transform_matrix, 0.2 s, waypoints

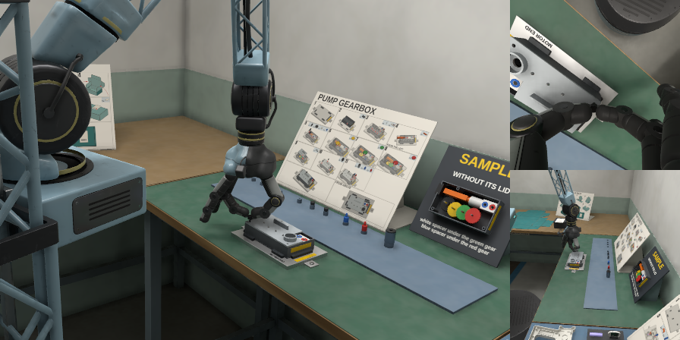R 550 -71 56, 2 -2 -100, -32 95 -3, 4, tips 0 -16 158, 30 98 175, 0 11 160, -30 98 175. Camera -465 -759 579, 79 53 -32, 57 -82 5
matrix: -0.947 -0.320 0.020 0.550 -0.320 0.947 -0.024 -0.071 -0.011 -0.029 -1.000 0.056; gripper: 0.004; thumb: 0.000 -0.016 0.158; index: 0.030 0.098 0.175; middle: 0.000 0.011 0.160; ring: -0.030 0.098 0.175

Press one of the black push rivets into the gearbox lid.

matrix: -0.947 -0.320 0.018 0.550 -0.320 0.947 -0.023 -0.071 -0.010 -0.028 -1.000 0.053; gripper: 0.000; thumb: 0.000 -0.009 0.154; index: 0.030 0.099 0.175; middle: 0.000 0.001 0.155; ring: -0.030 0.099 0.175
